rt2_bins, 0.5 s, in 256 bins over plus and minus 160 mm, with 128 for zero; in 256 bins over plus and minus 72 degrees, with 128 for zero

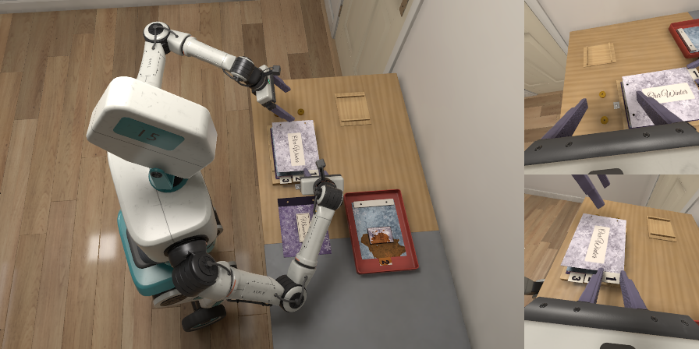R 516 4 879, 19 64 -74, 96 -29 0, 39. L 531 264 925, 58 -18 -80, -29 -96 0, 116. Base. Camera 108 -504 2193, 17 39 -91, 93 -37 1

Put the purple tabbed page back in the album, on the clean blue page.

0 129 129 122 128 128 128 255 128 128 128 128 128 128 24 128 128 128
